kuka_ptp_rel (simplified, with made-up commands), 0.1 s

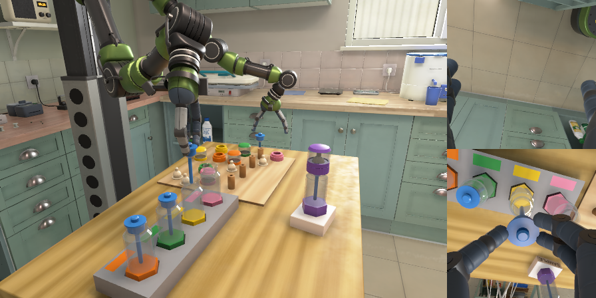R joints 32 23 94 -29 -89 -138, 521 -552 1072, -1 2 -100, -16 99 2, 27, tips 0 -23 145, 12 21 147, -12 22 146. L joints 0 39 36 0 -116 0, 601 220 895, 0 0 -100, -100 0 0, 126, tips 0 75 145, 12 -74 147, -12 -74 147. Torso joints 765. Base. Camera 748 -1087 1262, -26 91 -33, 96 26 -2

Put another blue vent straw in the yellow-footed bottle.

R: PTP_REL {A1 -0.03, A2 -0.53, A3 -1.38, A4 -0.09, A5 1.66, A6 0.95}
R: GRIP(12.3)
